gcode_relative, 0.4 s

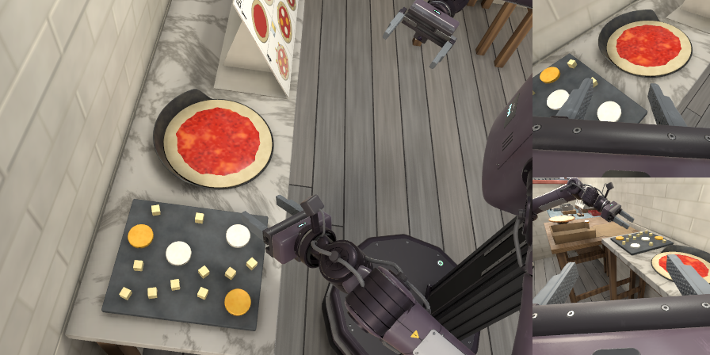R 340 -195 214, 24 97 -7, 97 -23 10, 110. L 493 276 144, 77 -44 -47, -55 -82 -14, 68. Base. Camera 410 675 905, 12 -52 -85, -93 -37 9

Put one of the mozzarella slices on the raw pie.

T2 G91 G1 X19.8 Y11.3 Z-44.6 A0.5 B12.6 C8.4 S68.0
